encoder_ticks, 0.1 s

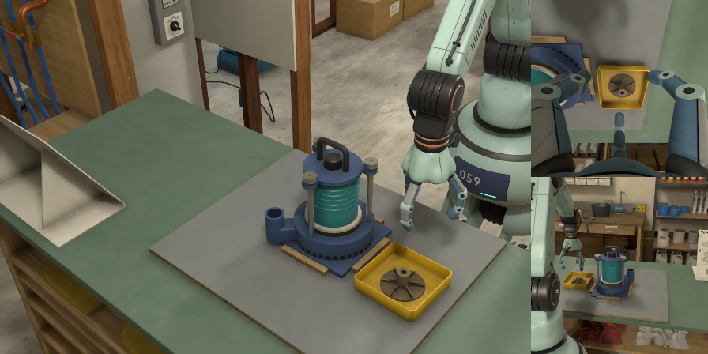R joints -7 19 108 -1 47 -53, 451 54 1017, 0 0 -100, 50 87 0, 89, tips 0 -53 147, 45 26 147, -46 26 147. Torso joints 302. Camera 1331 508 1802, -58 -57 -58, -67 74 -6
1972,2259,3280,2040,2584,1447,89,0,-53,147,45,26,147,-46,26,147,302

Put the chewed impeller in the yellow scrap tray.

done
